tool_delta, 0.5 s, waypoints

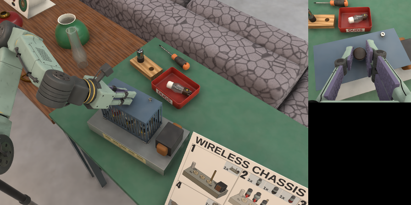R -99 623 484, 54 70 47, 66 -1 -75, 22. Base. Camera 833, -1 81 59, 100 2 0

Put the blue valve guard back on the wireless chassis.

R498500503501500500523 B500500500
